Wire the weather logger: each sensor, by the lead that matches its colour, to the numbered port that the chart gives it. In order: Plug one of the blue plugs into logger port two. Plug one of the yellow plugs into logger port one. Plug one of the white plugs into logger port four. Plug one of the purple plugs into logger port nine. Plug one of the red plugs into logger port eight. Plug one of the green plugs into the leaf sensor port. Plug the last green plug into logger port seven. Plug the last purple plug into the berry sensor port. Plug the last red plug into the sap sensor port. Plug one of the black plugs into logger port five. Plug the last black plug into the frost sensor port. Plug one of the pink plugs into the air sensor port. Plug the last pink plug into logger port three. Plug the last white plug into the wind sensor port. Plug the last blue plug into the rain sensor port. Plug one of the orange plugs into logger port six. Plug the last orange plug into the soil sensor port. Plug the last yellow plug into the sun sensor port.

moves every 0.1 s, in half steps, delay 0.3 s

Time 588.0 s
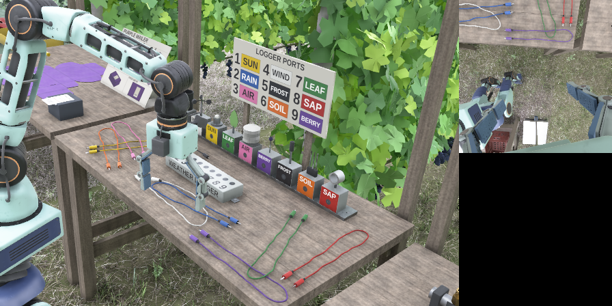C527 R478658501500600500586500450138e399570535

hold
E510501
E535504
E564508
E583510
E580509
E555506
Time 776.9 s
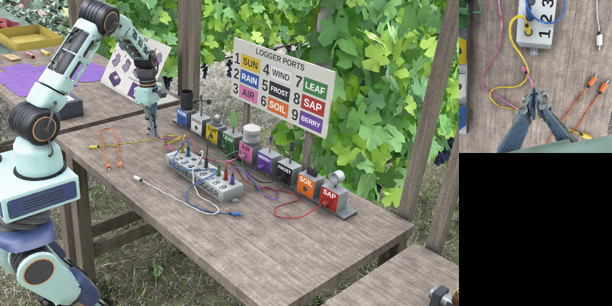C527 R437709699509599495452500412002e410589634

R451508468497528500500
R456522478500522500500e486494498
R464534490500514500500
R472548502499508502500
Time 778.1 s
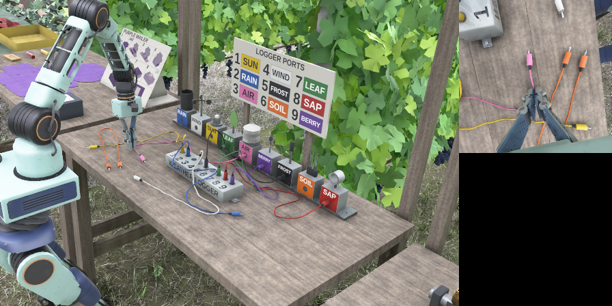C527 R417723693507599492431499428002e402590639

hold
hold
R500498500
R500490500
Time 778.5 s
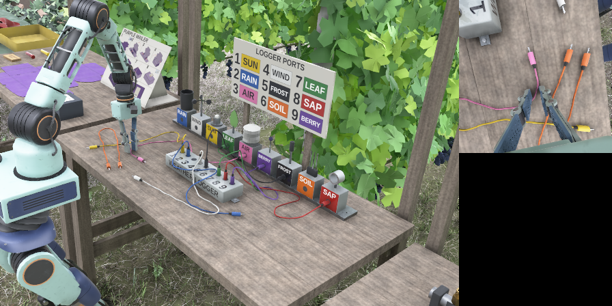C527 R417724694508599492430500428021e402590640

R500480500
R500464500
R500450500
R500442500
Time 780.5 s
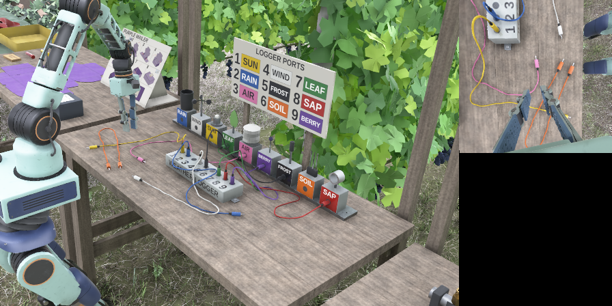C527 R417701693510599489447496415027e398581630

R500516494476428500500
R501516496473426503500e516522522
R500514497472428505500
R501514496471430506500
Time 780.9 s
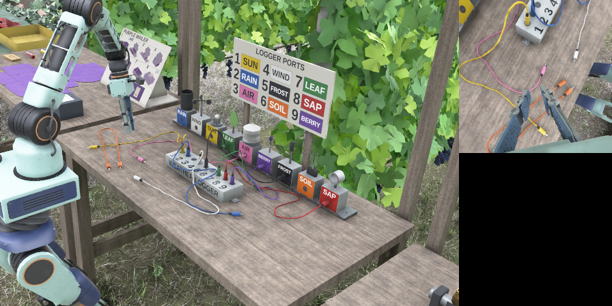C527 R417703692519596482496482402027e399584633

R501516496469430508500
R501516496468430509500
R501514496467430511500
R498514496463430513500
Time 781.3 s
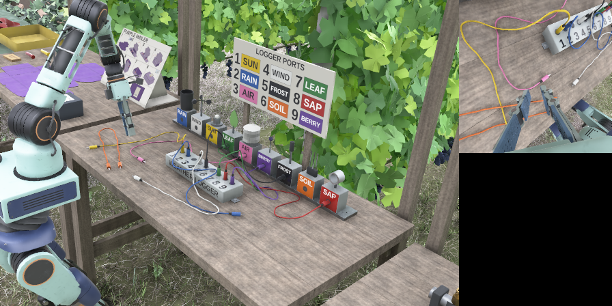C527 R417707691528592474548463421027e401589639

R498516496463434513500e513532527
R501516496461434514500
R502514494460436516500
R500514494457436519500
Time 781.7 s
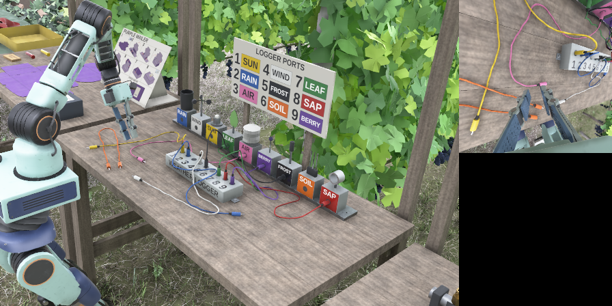C527 R417710690536587466583454468027e403594644

R500514494457438519500
R500514494457442519500
R498514496457444519500
R500512497461452517500e506534521
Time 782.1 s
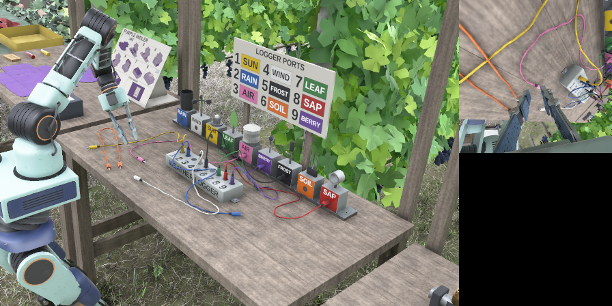C527 R418713689544580460590464525027e405602650

R501510496467460514500
R501506496475472510500
R500504497486484507500
R500502500495492503500
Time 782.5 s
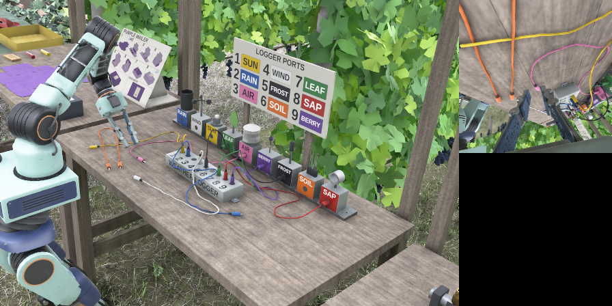C527 R418716688550573454574490566027e406609655

hold
hold
hold
R507502492
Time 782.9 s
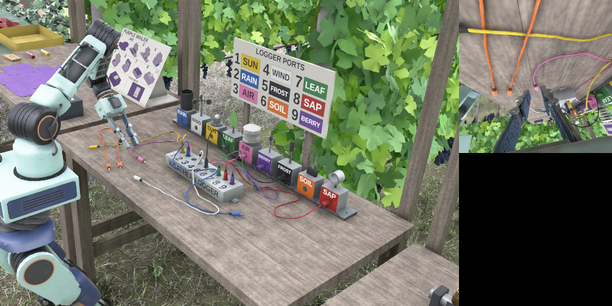C527 R418717688553571453567500575027e406612657

R516506485
R529510475
R536514468498502499500
R533520468
R525524477
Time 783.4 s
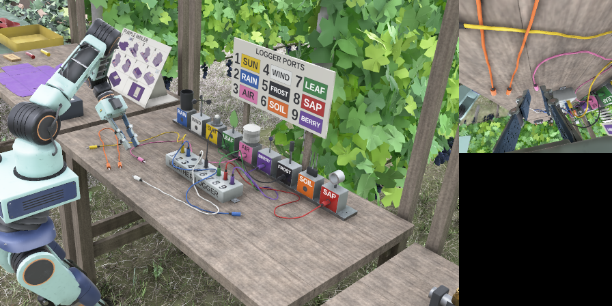C527 R419717686553571453567499575027e407611656

R513526488
R504524495
R500516500
R500508500500500500473
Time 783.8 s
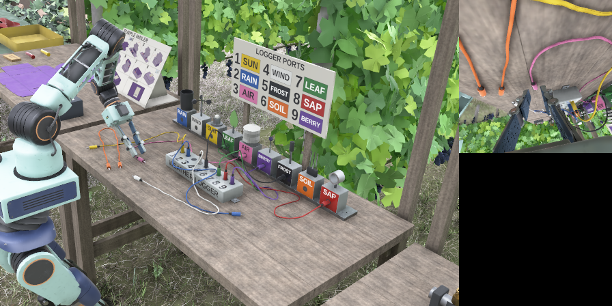C527 R426721680553571453567500574027e410611654

R500504500
hold
hold
hold
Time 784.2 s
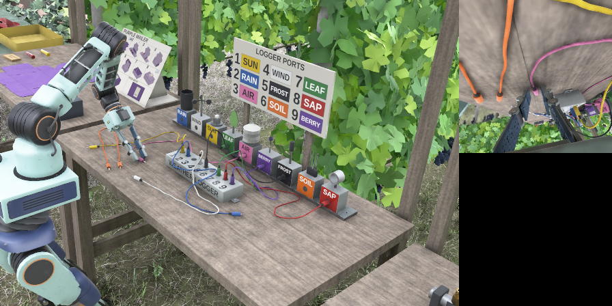C527 R427725680553570452567500574027e411613655

hold
hold
R500492500
R501484498503502503500e509488487
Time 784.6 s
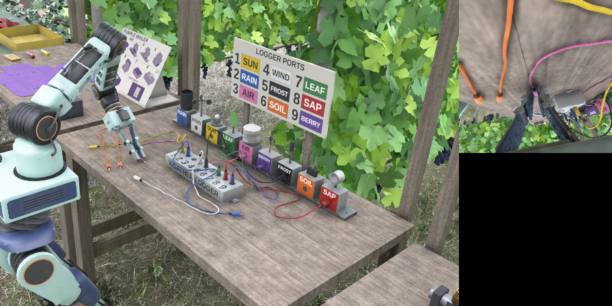C527 R427725680553570452567500574012e411613655

R505470497509508505500e518472470
R512458495515516510500
R517444493525524517500
R523436491534534519500
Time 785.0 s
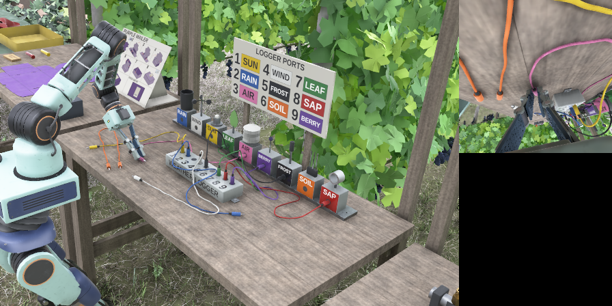C527 R427724680552571453568499574011e411612654

R529432488541542520500
R535430488548550521500
R539434486552552516500
R542438486553554512500
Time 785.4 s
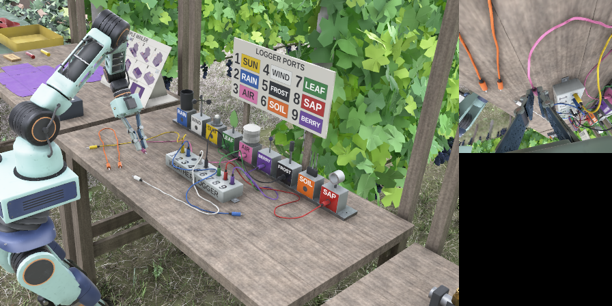C527 R430712678536584459580495560011e417599639

R548450484552554508500
R557464480553556503500
R565478477552556498500
R569486475551554494500
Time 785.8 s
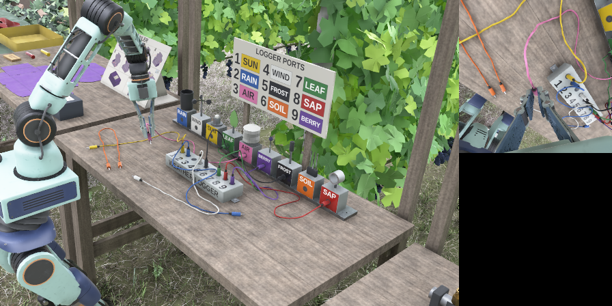C527 R439698675514598486597489522011e416582612

R576494473552556489500
R577498472549554487500
R569500475543548484500
R561502479539542483500
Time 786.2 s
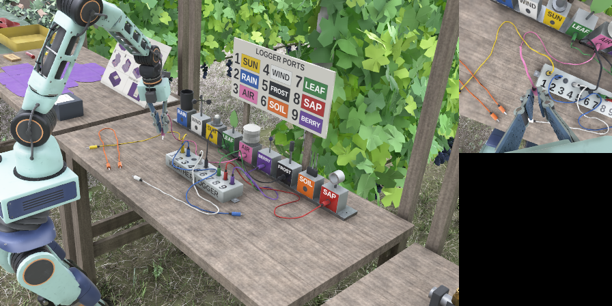C527 R452692670516597520596490476011e406573594

R551506484534536485500
R544514486529532485500
R536526489519524487500
R523538491511516491500e538520533
